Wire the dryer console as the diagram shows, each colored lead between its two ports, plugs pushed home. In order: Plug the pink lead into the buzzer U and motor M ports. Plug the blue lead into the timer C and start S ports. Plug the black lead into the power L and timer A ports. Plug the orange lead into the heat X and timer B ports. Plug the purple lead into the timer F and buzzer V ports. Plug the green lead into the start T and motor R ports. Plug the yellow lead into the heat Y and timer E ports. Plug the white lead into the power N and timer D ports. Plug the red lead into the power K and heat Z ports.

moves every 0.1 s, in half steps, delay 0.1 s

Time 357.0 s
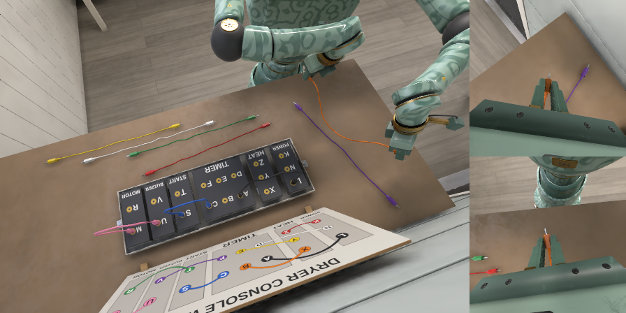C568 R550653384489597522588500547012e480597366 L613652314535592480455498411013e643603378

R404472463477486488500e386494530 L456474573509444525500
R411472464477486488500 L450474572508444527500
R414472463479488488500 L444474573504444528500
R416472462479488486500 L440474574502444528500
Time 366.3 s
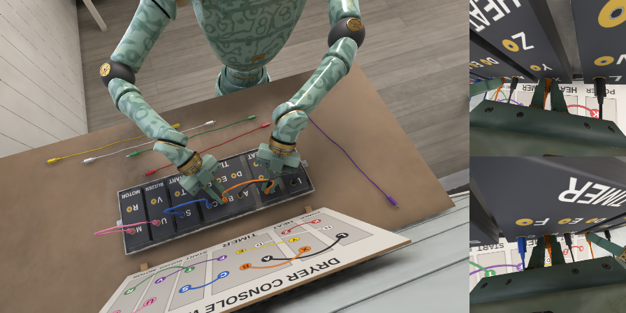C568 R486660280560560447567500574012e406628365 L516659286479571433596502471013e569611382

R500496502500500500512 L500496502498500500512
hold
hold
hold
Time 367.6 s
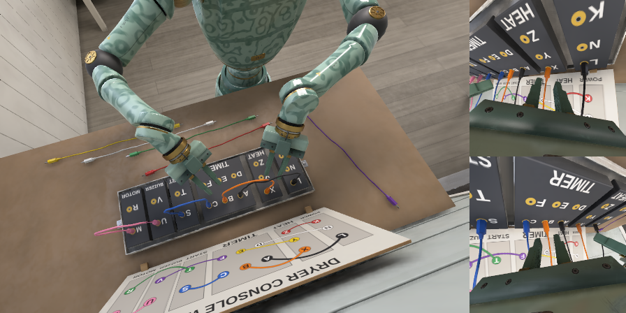C568 R477645289555573459563495577024e400615365 L521644298479578441595501468025e586599383

R530468573540486526500 L571460595529512490500
R557488576536490525500 L581474595525512491500
R573498575533492522500 L585482592525510491500
R579502575533492520500 L587482592524508489500
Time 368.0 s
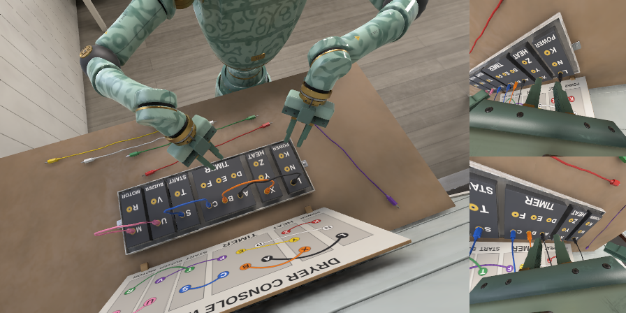C568 R483639303544588484559486580024e406610359 L534636317480588456592501460025e600593388

R580502577535494521500 L589484592522510489500
R577502576533494522500 L589484592522510489500
R577502574533494520500 L589484592522510487500
R579502575533496520500 L587484592522510487500
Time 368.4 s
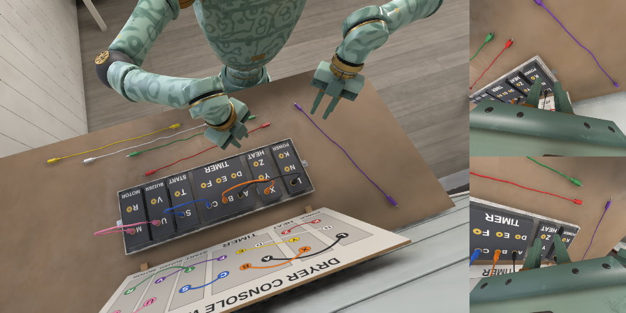C568 R500640320529595509558475577024e422606349 L553633336484595471589501454025e617587399

R579502575531498520500 L587484592522508489500
R577502576530498518500 L589482592522508489500
R577504576532500518500 L589484592522510487500
R577510576533500520500 L587488592521510485500
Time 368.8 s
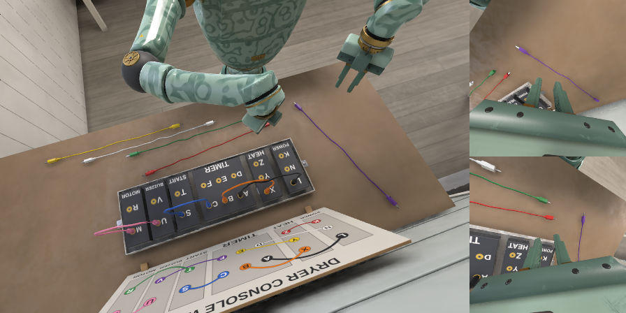C568 R519641339512593535562465570024e447599343 L575629359492599488585500447025e632581418

R577528574531500520500 L587498592521510485500
R577548574531502520500 L586508590522510487500
R572566569528502519500 L581520585520508488500
R564576562526502517500 L574528578518508486500
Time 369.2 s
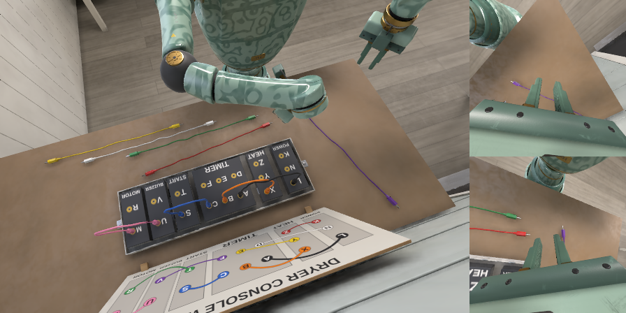C568 R536649355498583556569460561024e470604345 L594630378502600503581500441025e640581435

R549568549519502512500 L558528561514506489500
R536552535512502508500e550546526 L540520545511504494500
R518526519507502503500e526532515 L519510525505504497500
R503508505 L506502507
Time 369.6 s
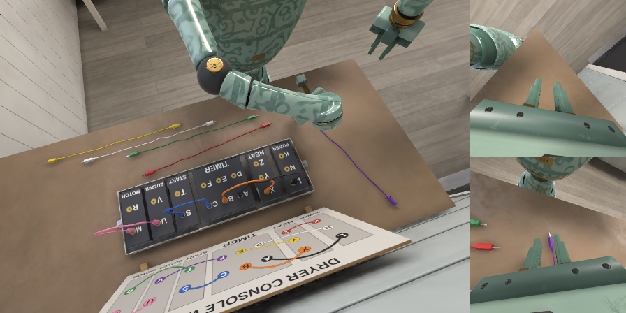C568 R547662365491574567573459555024e483613350 L605635390508599511579500438025e643584444

L500500500502500498500
hold
hold
hold
